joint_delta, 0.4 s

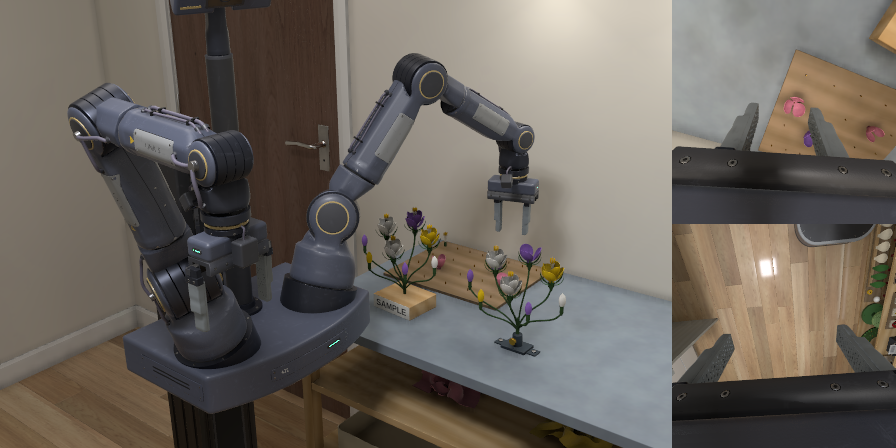R joints 23 -2 18 92 -19 89 -5, 359 -337 416, 0 0 -100, 0 100 0, 110. L joints 38 21 -35 86 6 57 34, 240 629 203, 0 0 -100, -96 -27 0, 53. Torso joints 575. Base. Camera 1239 -1062 973, -63 68 -36, 74 67 -4

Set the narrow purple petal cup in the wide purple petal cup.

R500500500500500500500500 L652600515417600486420500 B500500500
